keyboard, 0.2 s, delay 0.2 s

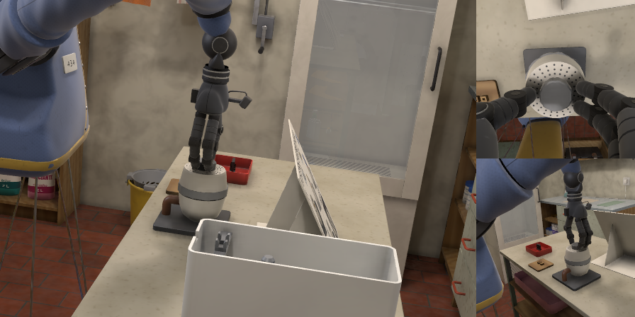R -9 547 1722, 0 100 -1, -22 -1 -98, 53, tips 0 -38 177, 15 37 178, -15 37 178. Camera 1493, 3 30 95, 99 -11 0

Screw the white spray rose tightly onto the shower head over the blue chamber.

> q10 x12 thumb 0 1 0 index 0 -2 -1 middle 0 -1 0
